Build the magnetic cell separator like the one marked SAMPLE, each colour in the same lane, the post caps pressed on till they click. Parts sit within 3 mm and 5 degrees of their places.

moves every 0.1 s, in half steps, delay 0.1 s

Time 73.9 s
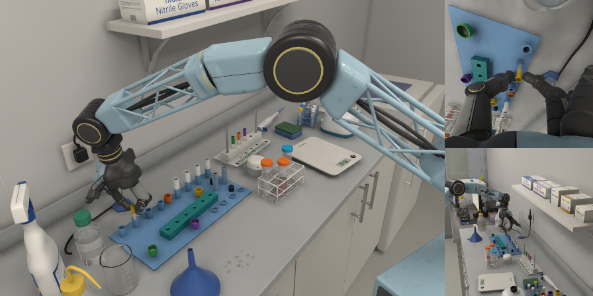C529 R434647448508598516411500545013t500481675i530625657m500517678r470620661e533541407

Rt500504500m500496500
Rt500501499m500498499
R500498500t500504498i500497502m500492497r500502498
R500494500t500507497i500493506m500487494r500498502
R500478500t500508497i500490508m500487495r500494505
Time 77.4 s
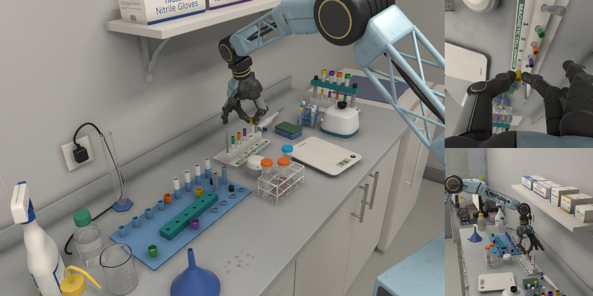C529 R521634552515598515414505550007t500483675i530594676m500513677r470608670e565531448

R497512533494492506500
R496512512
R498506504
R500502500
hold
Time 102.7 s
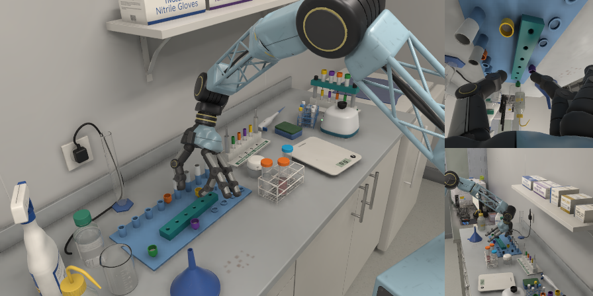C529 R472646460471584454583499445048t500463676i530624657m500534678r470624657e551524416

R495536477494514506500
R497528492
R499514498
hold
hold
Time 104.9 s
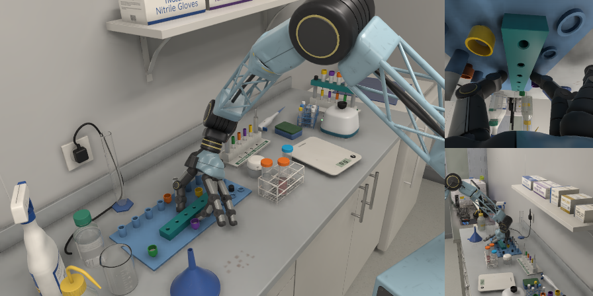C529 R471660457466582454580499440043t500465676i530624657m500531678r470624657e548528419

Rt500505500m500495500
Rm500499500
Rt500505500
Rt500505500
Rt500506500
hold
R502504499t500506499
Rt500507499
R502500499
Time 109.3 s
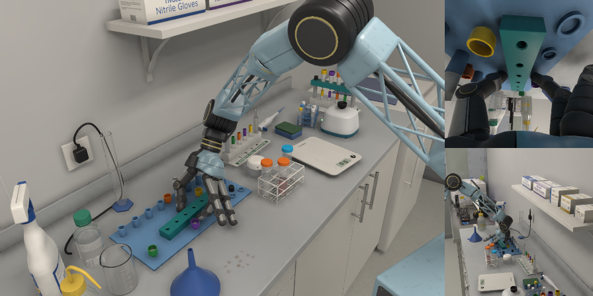C529 R472660458466582454580500440048t500463676i530624658m500535678r470625657e547528419

hold
R500504500t500502500m500497500
R500508500t500505500m500495500
hold
R497508499501500497500m500494500
Rt500506500
Rm500494500
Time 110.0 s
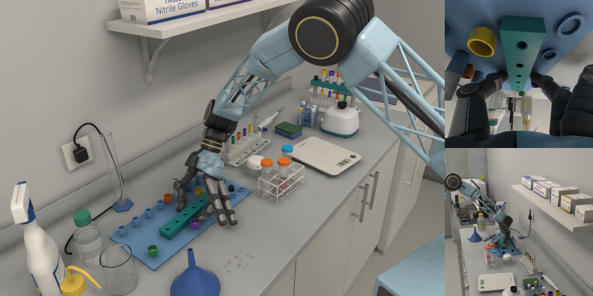C529 R471660458466582454580500440045t500465676i530624658m500533679r470625657e547529419

Rt500506500m500494500
Rm500493499
Rt500507499
Rm500493499
Rt500507499m500498499
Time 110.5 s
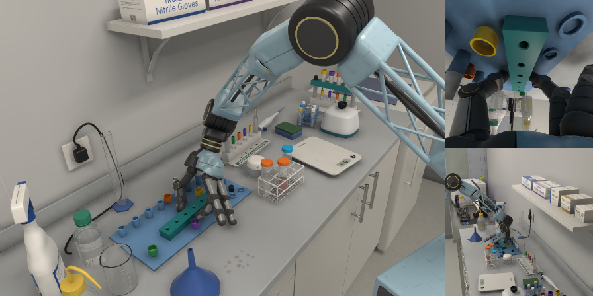C529 R471660458465582454580501440040t500467677i530624658m500530678r470625657e547528419

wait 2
R502506496m500499499
R502504496m500499500
R501502497
R501500497t500507499
Rt500506500
Rt500505498i500500499m500492498r500499501
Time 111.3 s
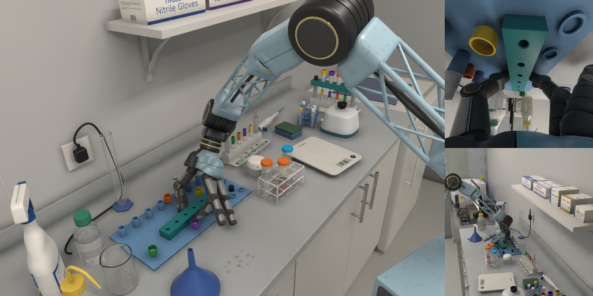C529 R471660458466582454580500440036t500471676i530624658m500530678r470625657e547528418

Rt500513495i500497502m500479493r500495504
Rt500521492i500494505m500467487r500493506
Rt500523491i500494505m500466486r500493506
Rt500524491i500495504m500466486r500492506
Ri500495503r500492506
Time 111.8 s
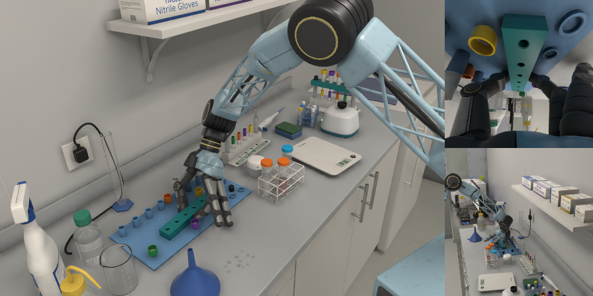C529 R471660458466582454580499440032t500472676i530614666m500527678r470617664e547529418

Ri500495503r500492506
Ri500497502r500492505
Ri500494504r500492505
R502498499
R502496499i500496502r500494503
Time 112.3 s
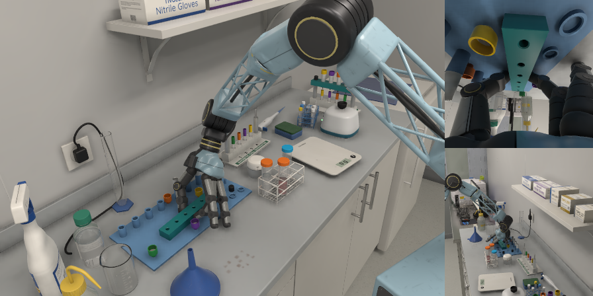C529 R471660458466582454580499440031t500472676i530605672m500527678r470605672e547529418

R502494499
R500488500i500499501r500496502
R501482502i500496502r500496502
R501476502t500523491i500498501r500496502
R501476502i500501499
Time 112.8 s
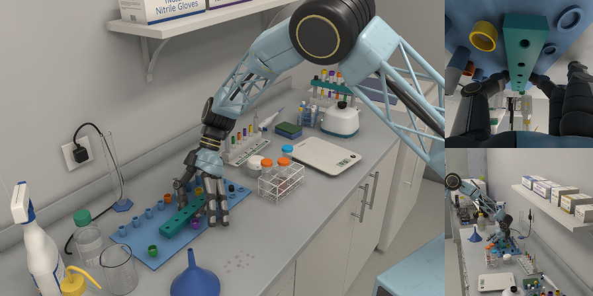C529 R471657458467582454580499440031t500473676i530601674m500527678r470598675e548527418

R501478502i500499500r500498501
R501484502
hold
Ri500496502r500499500
hold
R502496499
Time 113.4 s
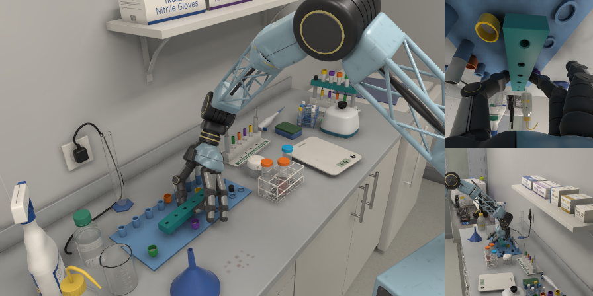C529 R471655458467582454580499440031t500473676i530599675m500527678r470595676e549526417

hold
hold
R502484503
R503472508
R509462521498502501500
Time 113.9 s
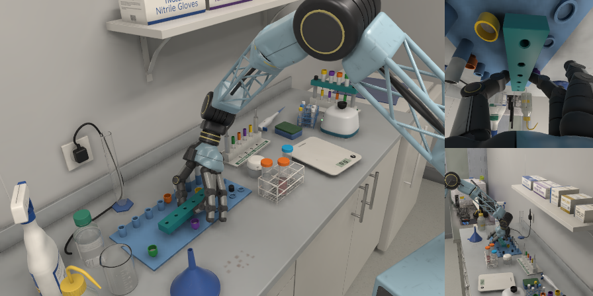C529 R471653458467582454580499440031t500473676i530597676m500527678r470595676e550525417

R516460535
R523458554498504501500
R527456568497504502500e514498525
R532450582497504502500
R536446589497504502500
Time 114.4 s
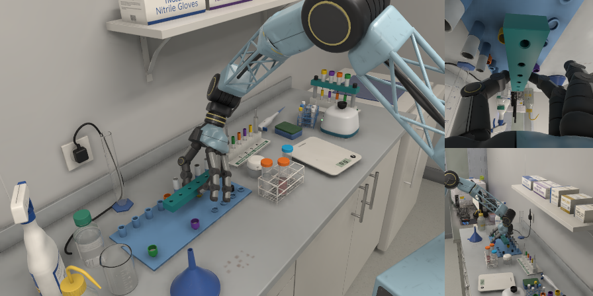C529 R476642471464581453578499438031t500473676i530597676m500527678r470595676e554524423

R542440594498506504500
R547438596498504504500
R552442595496502505500
R556450597496502505500
R564464599494502506500e520524564
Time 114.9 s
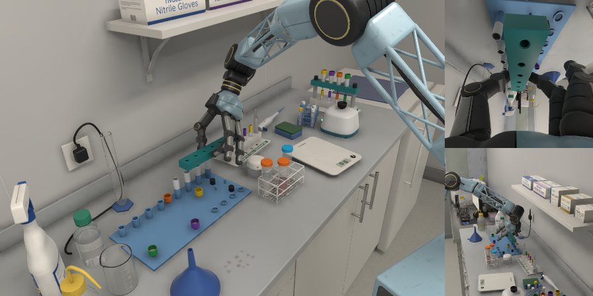C529 R488627497460578453576500435031t500473676i530597676m500527678r470595676e562525437

R570478600493500507500
R572492601494498506500
R574496600498496504500
R567496593500496500500
R560494585505498497500
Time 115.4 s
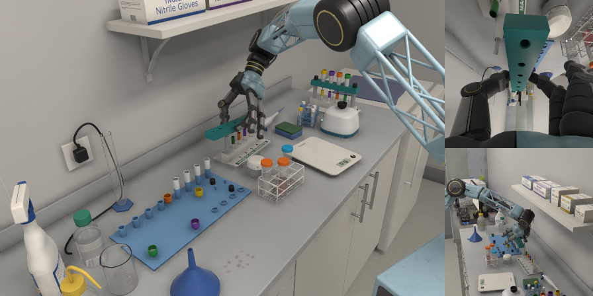C529 R507623524458575449577500437031t500473676i530597676m500527678r470595676e568535457

R552494576508498495500
R545490566510498493500
R536492555510498493500
R525494543508498495500e500522519
R515502526
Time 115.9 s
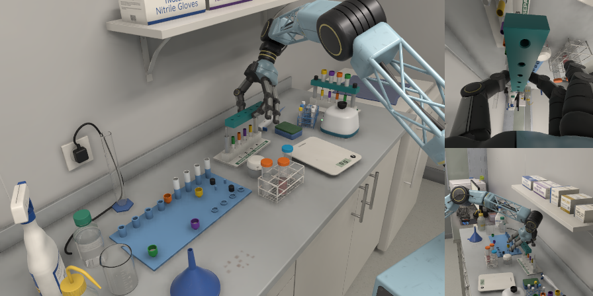C529 R520622543463581453579500439031t500473676i530597676m500527678r470595676e571543466

R508510512503500498500
R505508504
R503502501
R500500500
R500500500
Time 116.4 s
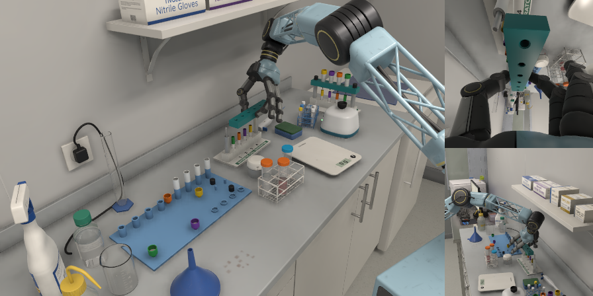C529 R521625546465582455579500439031t500473676i530597676m500527678r470595676e571544467

hold
hold
hold
R489496505499500498500
R478496510
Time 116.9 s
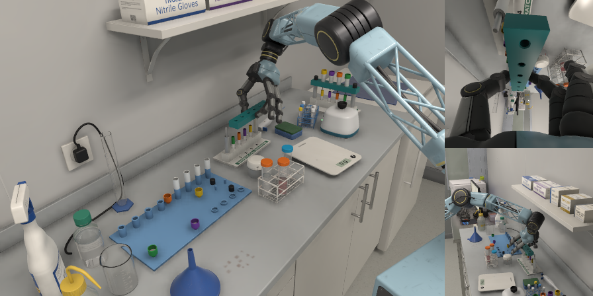C529 R520625546465582455579500439031t500473676i530597676m500527678r470595676e571545467

R468498516499500498500
R465496516499500498500
R474502512499500498500
R485510507
R495512503500500500500
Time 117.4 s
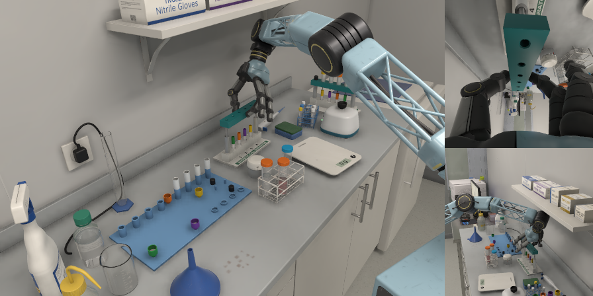C529 R513626550467582454579498439031t500473676i530597676m500527678r470595676e569553472

R500512500
R502520499
R502528499
R500530500
R500526500
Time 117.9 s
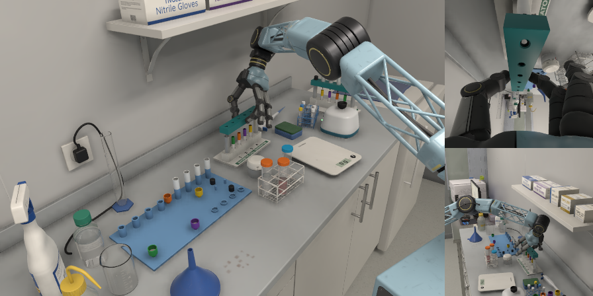C529 R513633550467582454579498439031t500473676i530597676m500527678r470595676e568555472

R500514500
R502504499
R502500499
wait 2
Rt500512496m500482494
Rt500499500m500499500
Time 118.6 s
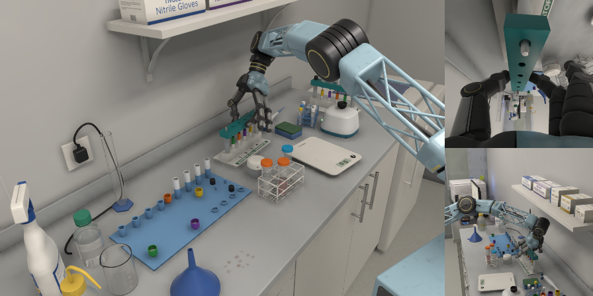C529 R513636550467582454579498439035t500471676i530597676m500530678r470595676e567556473

Rm500501500
Rt500499500
hold
R500498500t500499500m500500499
R500482500t500495500i500502499m500504500r500502499
R498466497500498500500t500493500i500514492m500505500r500515492
R488462482500490500500i500517490r500517491
R473468462500480500500t500497500i500516490m500501500r500516490
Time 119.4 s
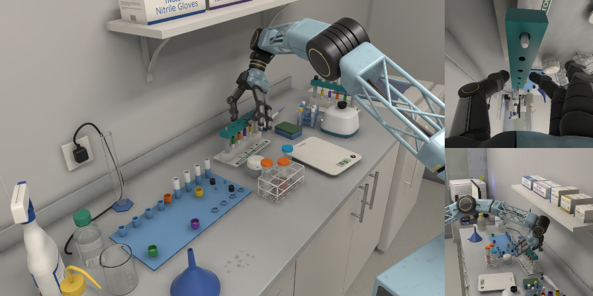C529 R512631549468582453580498440044t500466676i530605672m500533678r470604672e568554472

R460478445502468499500i500514490r500515489
R456484431503458498500i500511491r500512490
R454498425508450497500r500509493
R457508423511446498500i500504496e445494448
R464518426512446497500
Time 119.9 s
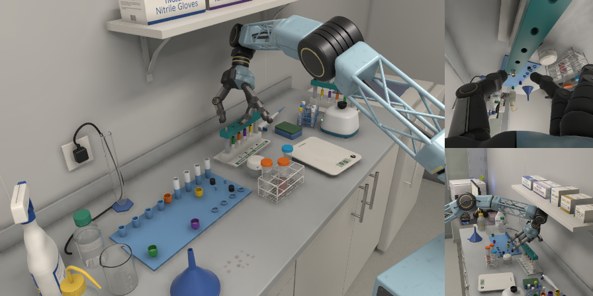C529 R502627532487585449596499473046t500464676i530623659m500534678r470624658e557552462

R471528429517448496500
R474532431522448500500i500501499
R477532431524448504500
R477534431527450504500
R475534433528452506500
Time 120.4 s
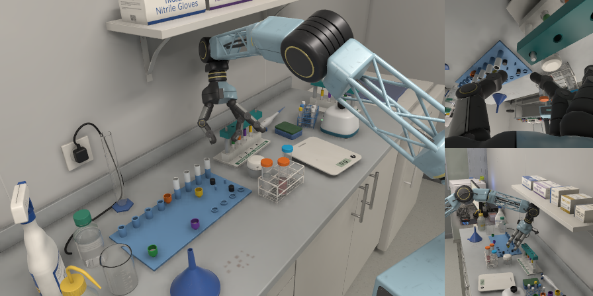C529 R495636513508593464597500522046t500464676i530624657m500534678r470624657e547542440

R473530429527452509500
R474528431528454513500
R475526435527454516500
R476524441526454519500
R481522455527456523500
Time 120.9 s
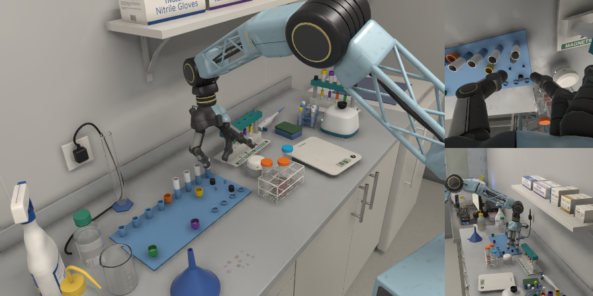C529 R487645494505600494575500567046t500464676i530624657m500534678r470624657e549526417

R486518471525458527500
R496514491521460529500
R503514508520464530500
R509512521516470528500
R510510527512476523500
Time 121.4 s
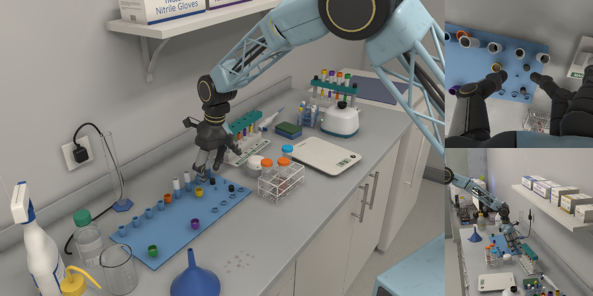C529 R485650492481598510547500588046t500464676i530624657m500534678r470624657e563514415

R509514525506484517500
R506518517503492512500
R503514508
R501506502
R500500500500500500500
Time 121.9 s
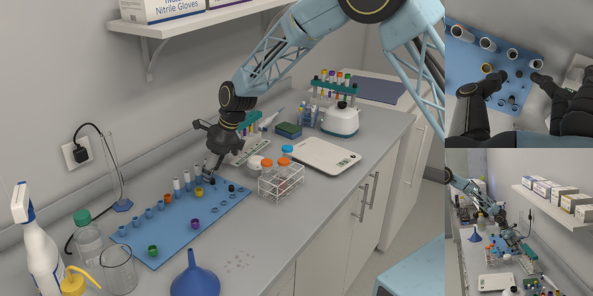C529 R486654496469594512537501593046t500464676i530624657m500534678r470624657e568513422

R501500502
hold
hold
R501502502t500502500m500498500
R501506502t500505500m500495500
R501508502m500495500
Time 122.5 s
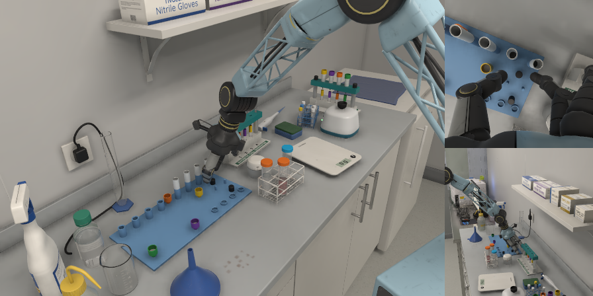C529 R486654496469594512537500593045t500465676i530624657m500533678r470624657e568514423

R501508502t500505500m500495500
R501508502t500505500m500495500
R501510502t500501500m500499500
R502510499t500506498i500498502m500491497r500499501
R502510499t500501500i500501500m500499500r500500499
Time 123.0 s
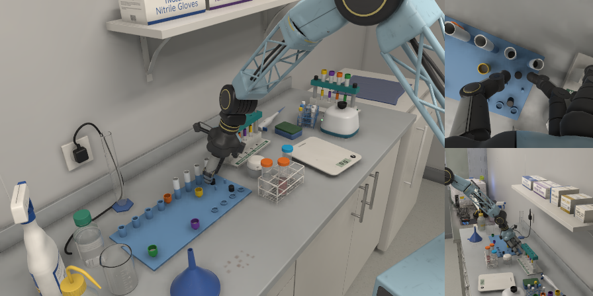C529 R487657496469594512537500593032t500471676i530624657m500527678r470624657e567515424

R500514500t500502499i500500501m500496499
R500518500t500508498i500495504m500489497r500498502
R500514500t500499501i500499500m500501501r500503497
Rt500504500i500499501m500495499r500503497
Rt500497501i500504497m500507502r500505496
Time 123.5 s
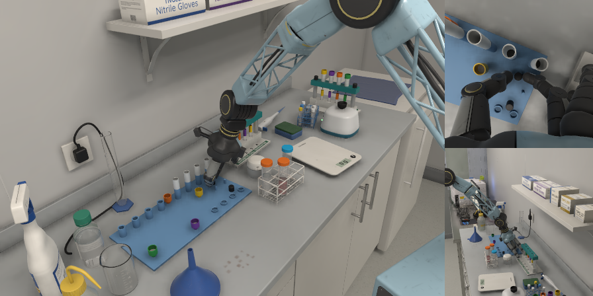C529 R487660496469594512537500593021t500476675i530622659m500519676r470621661e566516426

R500500500t500498501r500503497
Ri500501499r500505496
Rr500505496
Rt500501500m500499500r500504496
R500502500t500504500m500496500
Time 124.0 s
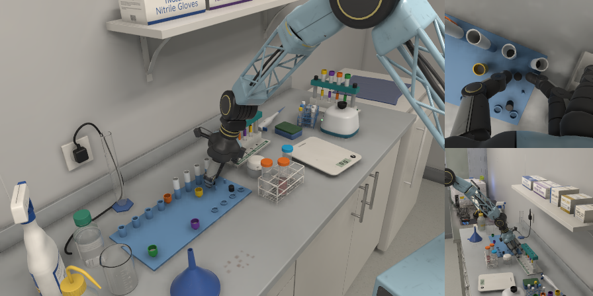C529 R487660496469594512537500593027t500474676i530624657m500524678r470623658e566516426

R500502500502500499500
R500502500t500504500m500496500
R500504500t500505500m500496500
Rt500505500
R501504502t500505500m500496501
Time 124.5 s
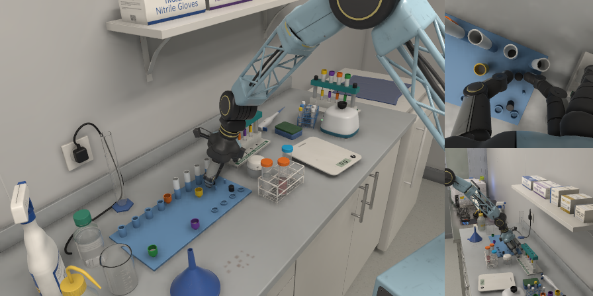C529 R486660496469594512537500593018t500477676i530624657m500519678r470624657e566516425

Rt500506500m500496501
Rm500495500
Rt500504498i500499501m500496498r500499501
Rt500507497i500494505m500491496r500495504
R500504504t500510495i500493506m500488494r500493506
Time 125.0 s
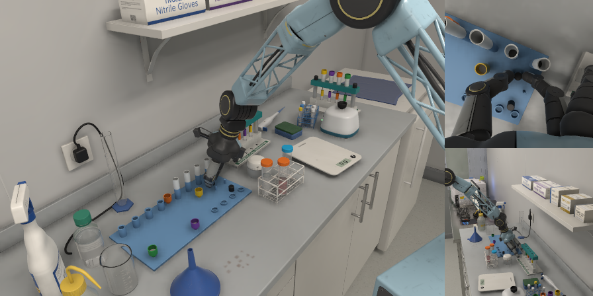C529 R486660496469594512537500593015t500478677i530624658m500516678r470624657e566516425

R501498502t500510496i500492506r500492506
R502484499t500510496i500492506m500488495r500492506
R501466494t500507498i500492506m500492497r500492506
R507448481t500504499i500492505m500495498r500492505
R512440466502498499500i500492505r500492505
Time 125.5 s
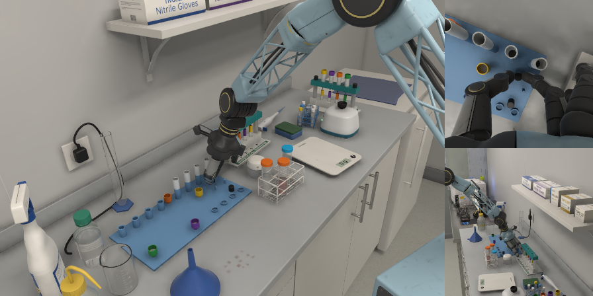C529 R487655495469594513537500593013t500480675i530612667m500516678r470612666e568513421

R513434465m500494498r500493505
R513432475t500505499i500496503m500493498r500495503
R516436502499504498500t500506498i500496502m500492497r500495503
R513438527499508498500t500507498i500495503m500490496r500495503
R512440559500514500500i500495502m500489496r500494503
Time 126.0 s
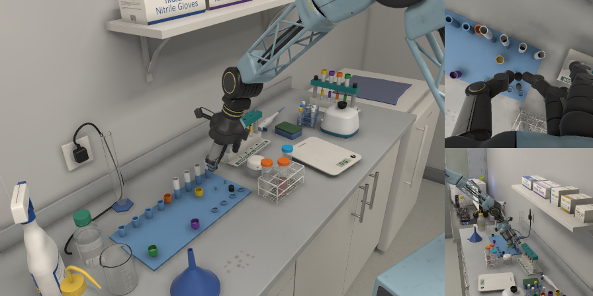C529 R490637491470594514539499592013t500480676i530603672m500516678r470603672e576505412

R513444582500516500500t500506498i500495503m500490497r500494503
R517448596500518500500t500505498i500495502m500492497
R524454604500520500500t500504499i500497501m500493498e485516524
R524464596502518499500i500502499r500503498
R523474587502514499500i500506497r500505497
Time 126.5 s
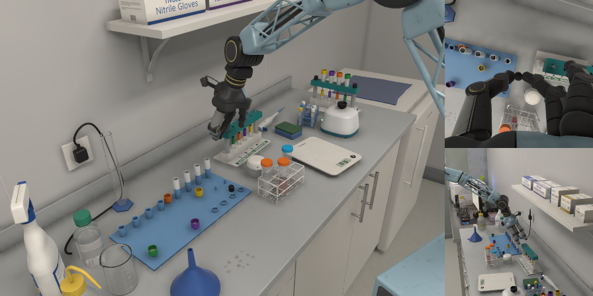C529 R495623514472594519553499585013t500480676i530596675m500516678r470597676e574508417

R519486574502510499500t500505498m500492497
R515498557502508499500t500504499m500493498r500504498
R507514533i500502499m500493497
R503524515501502502500i500502499r500503499
R502518506i500502499
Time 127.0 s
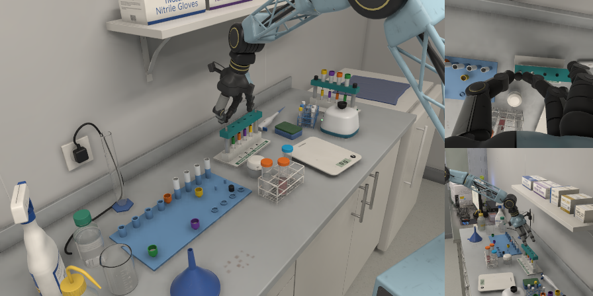C529 R499623530475594521559498580014t500479676i530602673m500516678r470603672e571512424

R501508502i500502499m500494498
hold
R501502497
R502502499
hold
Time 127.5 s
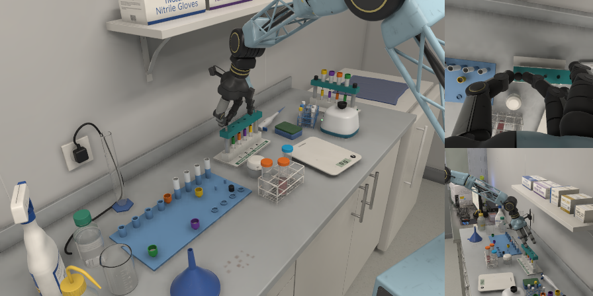C529 R499625530474594522560498580014t500479676i530604672m500516678r470604672e571512424

hold
R503508501503502501500
R504514502504502502500
R503514501
R501512502
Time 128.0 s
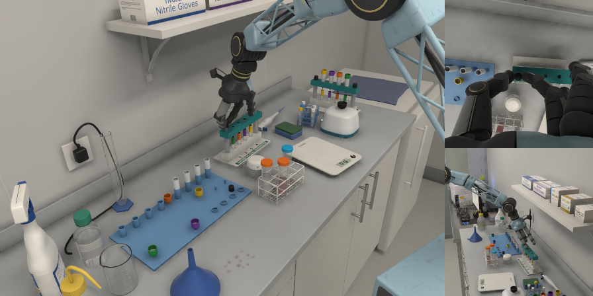C529 R500627530474594523560497580014t500479676i530604672m500516678r470604672e571512424

R500514500
R500516500
R502512499
R500506500
Rt500505498m500493497
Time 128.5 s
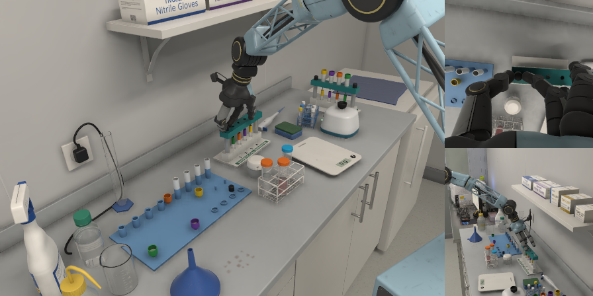C529 R500630530473594523560497580014t500479676i530604672m500516678r470604672e571513425

Rt500506498i500498501m500491497r500498501
Rt500507498i500495502m500490497r500496502
Ri500494503m500489496r500495503
Rt500506498i500496502m500491497r500497502
R502502499t500502499i500502499m500497499r500501499
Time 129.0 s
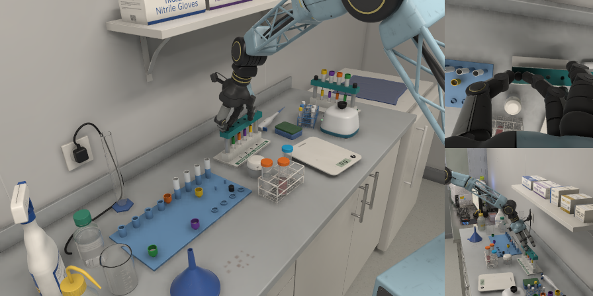C529 R499630530473594523560497580013t500480676i530599674m500516678r470600674e571513425

R502500499t500499500i500504498m500501500r500503498
hold
R500500500t500499500m500501500
R500494500t500499500m500501500
R498486501497500499500t500497500m500503500
R498480501496500500500t500496500
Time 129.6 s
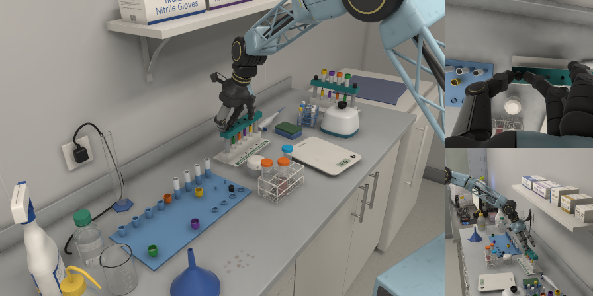C529 R499629530474594523560497580017t500478676i530603672m500518678r470603672e571513425

R500480500496500500500t500498500i500507496m500503500r500507496
R500486500i500514492r500514491
R500494500i500515490r500515490
Ri500513490r500513490
Ri500505496r500509493
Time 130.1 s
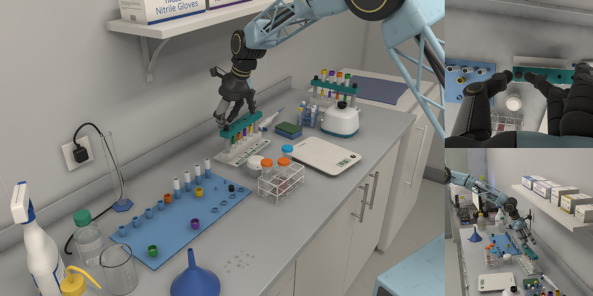C529 R499626530474594521560499580023t500475676i530616664m500522678r470617663e572512425

Rt500503500i500508493m500498500r500506495
R500502500t500506500m500495500
Rm500495500
R500502500t500506500m500495500
Rt500506500m500495500r500502498
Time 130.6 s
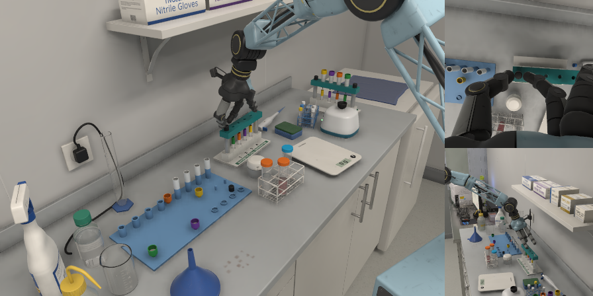C529 R499626530473594521560499580014t500480676i530621660m500517678r470622659e571513426

R500502500t500506500m500495500
Rt500506500m500494500
Rt500506500m500494500
R503502501t500505500m500494500
R503504501t500507497i500503498m500490496r500502498
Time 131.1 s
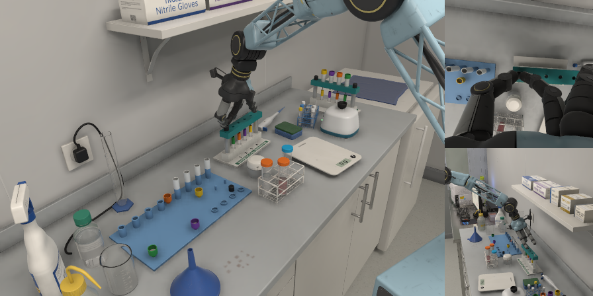C529 R499626530473594521560499580000t500488676i530621660m500510679r470622660e571513426

R500506500t500515492i500499500m500476487r500499501
R499514498t500524486i500495504m500465477r500495504
R499520498t500525485i500492506m500461473r500492506
R499526498i500492506r500492506
R499530498497500499500i500492506m500460474r500492506
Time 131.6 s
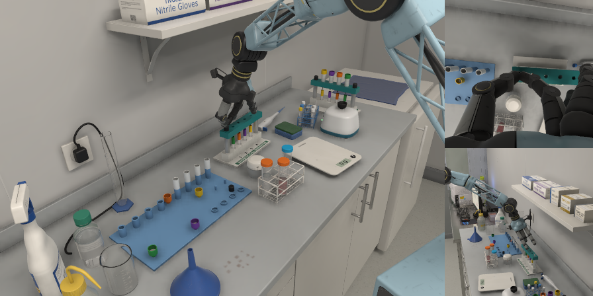C529 R499627531473594521560499580000t500491675i530616664m500509678r470615665e571513426

R499534498i500492505r500492505
R499536498i500492505r500494504
Ri500492505r500496502
Ri500492505r500495503
Ri500492504
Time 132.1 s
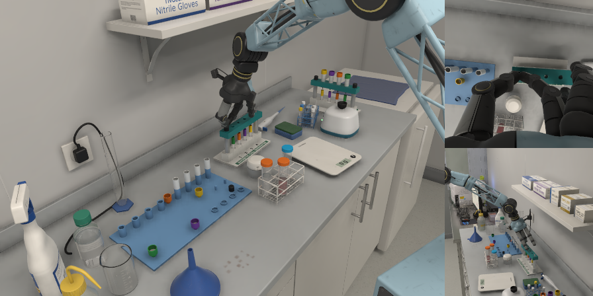C529 R500627531472594522561500580000t500491675i530604672m500509678r470606671e572513426

Ri500495502r500495502
R499534498i500498501m500461475r500498501
R499526498t500515491i500507496m500472483r500505497
R499518498t500498498i500518489m500494495r500516490
R498512497t500486501i500523485m500511500r500520486
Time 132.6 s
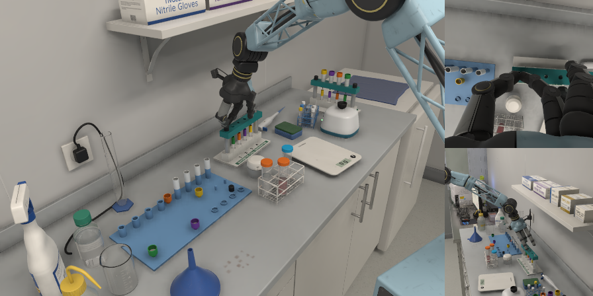C529 R499627531472594521561500580000t500490674i530602673m500509677r470604672e572513426

R498506497t500483502i500518487m500515501r500518486
Rt500482503i500511491m500516502
R501502502t500490502m500511502
R503502501t500497501i500505496m500502501
R502504499t500501500m500498500
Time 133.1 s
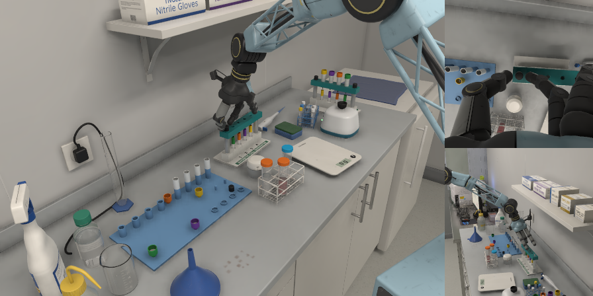C529 R499628530473594520560500580029t500473676i530622660m500526678r470625657e571513426

R500508500i500502498
R501508502
hold
hold
hold
